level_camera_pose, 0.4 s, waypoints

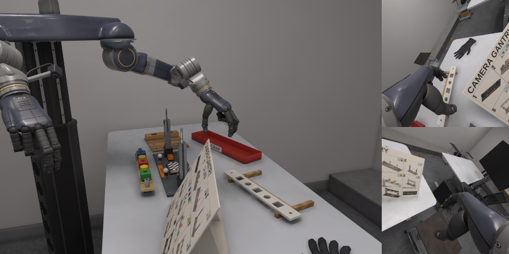R -312 236 571, 0 100 0, 72 0 -69, 67, tips 15 6 125, 24 88 125, 7 87 125, -10 40 66, -21 39 60. L 87 304 956, 0 100 0, -91 0 42, 74, tips 15 -2 124, 24 -91 125, 7 -91 125, -10 -40 66, -22 -39 60. Base. Camera 1340, -1 29 96, 100 2 0
R422559393500600500572500431067t500500500i500500500m500500500r500500500l500500500 L522576489500600500409500542074t500500500i500500500m500500500r500500500l500500500 B500500500

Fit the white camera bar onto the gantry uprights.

Ri500500501m500499500r500500499 L544605497500600500400500495075i500499500l501500499
